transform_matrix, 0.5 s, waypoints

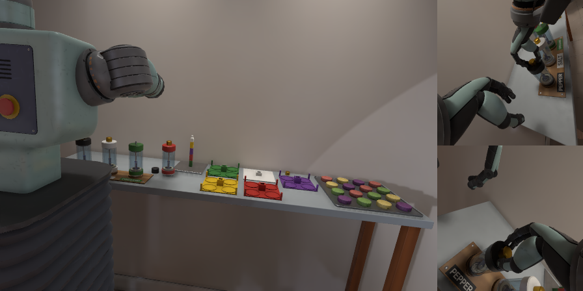R 378 117 1004, 0 -1 -100, 100 7 0, 27, tips 12 19 105, 20 59 105, 5 59 106. L 369 263 1046, 0 0 -100, -77 64 0, 33, tips 13 -17 104, 20 -62 105, 6 -62 105. Base. Camera -521 -509 1244, 97 9 -24, 11 -99 8
right matrix: -0.070 0.998 0.001 0.378 0.997 0.070 -0.013 0.117 -0.013 0.000 -1.000 1.004; gripper: 0.027; thumb: 0.012 0.019 0.105; index: 0.020 0.059 0.105; middle: 0.005 0.059 0.106
left matrix: -0.640 -0.769 -0.004 0.369 -0.769 0.640 -0.002 0.263 0.004 0.002 -1.000 1.046; gripper: 0.033; thumb: 0.013 -0.017 0.104; index: 0.020 -0.062 0.105; middle: 0.006 -0.062 0.105
base: 0.000 0.000 0.000

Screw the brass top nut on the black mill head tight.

right matrix: -0.863 0.506 0.004 0.379 0.506 0.863 -0.009 0.117 -0.008 -0.006 -1.000 1.005; middle: 0.006 0.059 0.106
left matrix: -0.640 -0.769 -0.004 0.369 -0.769 0.640 -0.001 0.262 0.003 0.003 -1.000 1.046; gripper: 0.032; thumb: 0.013 -0.016 0.105; middle: 0.006 -0.063 0.105
